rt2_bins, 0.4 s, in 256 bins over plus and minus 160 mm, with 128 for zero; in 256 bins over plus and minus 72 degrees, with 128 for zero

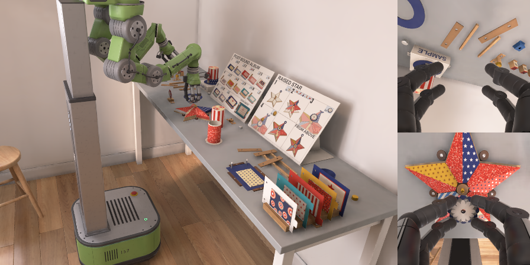R 450 -18 89, 0 0 -100, 4 -100 0, 18, tips 19 -16 145, 18 17 146, -18 18 146, -18 -19 146. L 494 382 185, 52 23 -82, -45 89 -4, 56, tips 18 36 147, 18 -36 147, -18 -35 147, -18 36 147. Base. Camera -256 -1632 763, 38 81 -44, 91 -41 4

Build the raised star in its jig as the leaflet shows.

0 143 129 119 128 128 128 249 128 128 128 128 128 128 128 128 128 128 128 128 128 128 128 128 128 128 141 128 128 128 128 128 128 128 128 128 128 128 128 128 128 128
